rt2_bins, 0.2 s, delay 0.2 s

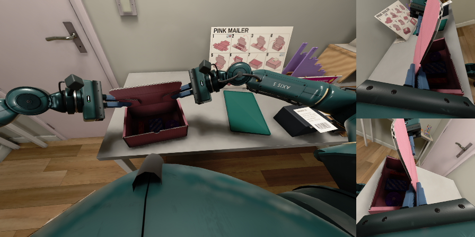R 447 -64 149, 26 86 -44, 81 5 58, 6. L 440 103 147, 33 -83 -44, -82 -2 -58, 6. Base. Head -10 49. Camera 105 -14 419, 64 -12 -76, -18 -98 0

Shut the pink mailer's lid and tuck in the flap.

0 128 128 128 128 128 128 149 128 128 128 128 128 128 255 128 128 128 128 128
